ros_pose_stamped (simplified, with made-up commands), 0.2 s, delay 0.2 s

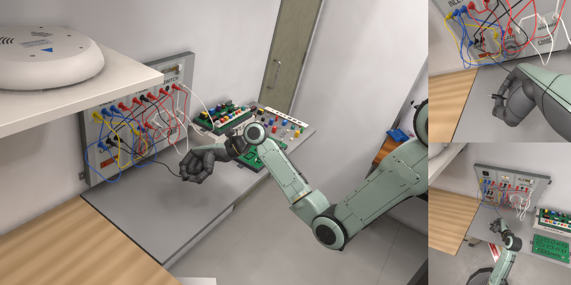R 457 398 107, -49 60 -63, 86 45 -23, 0, tips 22 42 129, 25 66 131, 8 53 77, -14 51 69. Base. Camera -302 610 790, 78 -29 -55, -26 -96 13
pose: {position: {x: 0.4565, y: 0.3977, z: 0.1072}, orientation: {x: -0.509, y: -0.746, z: -0.124, w: 0.411}}
gripper: {position: 0.0000}
thumb: {thumb_x: 0.0223, thumb_y: 0.0415, thumb_z: 0.1286}
index: {index_x: 0.0247, index_y: 0.0661, index_z: 0.1307}
middle: {middle_x: 0.0084, middle_y: 0.0535, middle_z: 0.0775}
ring: {ring_x: -0.0137, ring_y: 0.0508, ring_z: 0.0687}
base: {forward: 0.0000, left: 0.0000, turn_left: 0.000}

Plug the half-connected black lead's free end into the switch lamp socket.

pose: {position: {x: 0.4966, y: 0.3623, z: 0.1872}, orientation: {x: -0.622, y: -0.540, z: -0.144, w: 0.548}}
gripper: {position: 0.0001}
thumb: {thumb_x: 0.0233, thumb_y: 0.0485, thumb_z: 0.1256}
index: {index_x: 0.0257, index_y: 0.0601, index_z: 0.1277}
middle: {middle_x: 0.0084, middle_y: 0.0540, middle_z: 0.0758}
ring: {ring_x: -0.0137, ring_y: 0.0512, ring_z: 0.0681}
base: {forward: 0.0002, left: 0.0000, turn_left: 0.000}
